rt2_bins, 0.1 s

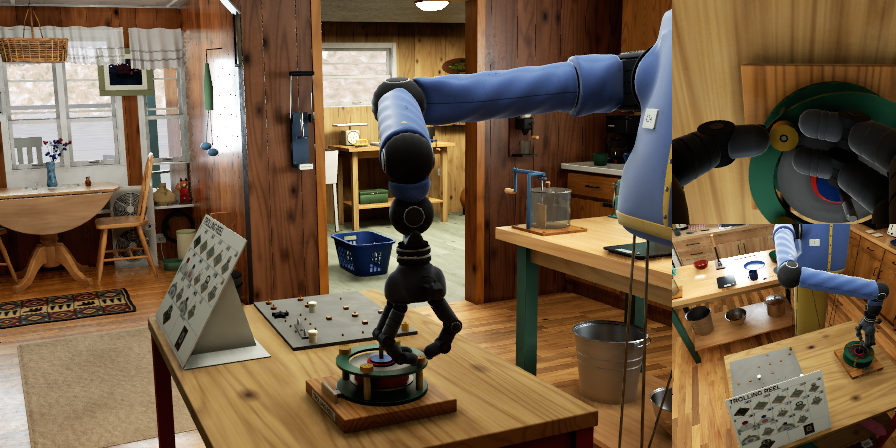R 699 146 934, -4 0 -100, 99 17 -4, 18, tips 0 -22 158, 15 20 160, -15 17 159. Base. Camera 1014 1394 1396, -13 -98 -17, -99 14 -3

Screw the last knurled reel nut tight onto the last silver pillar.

0 128 128 128 128 127 165 222 128 128 128 128 128 128 128 128 128 128 128 128
